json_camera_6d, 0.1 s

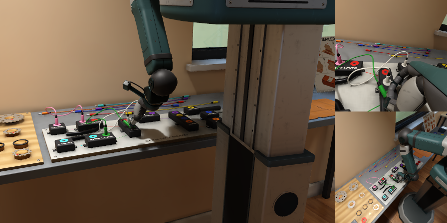R -119 46 1109, -50 81 30, 9 -30 95, 0, tips 18 41 106, 20 50 107, 7 44 64. Base. Camera 426, 2 -95 -31
{"arm": {"position": [-0.119, 0.046, 1.109], "rotation": [-0.861, -0.503, -0.079, 0.089, -0.302, 0.949], "gripper": 0.000, "thumb": [0.018, 0.041, 0.106], "index": [0.020, 0.050, 0.107], "middle": [0.007, 0.044, 0.064]}, "base": [0.000, 0.000, 0.000]}

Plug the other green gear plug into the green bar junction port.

{"arm": {"position": [-0.119, 0.041, 1.109], "rotation": [-0.861, -0.503, -0.079, 0.089, -0.301, 0.949], "gripper": 0.000, "thumb": [0.021, 0.062, 0.091], "index": [0.023, 0.032, 0.092], "middle": [0.007, 0.045, 0.063]}, "base": [0.000, 0.000, 0.000]}
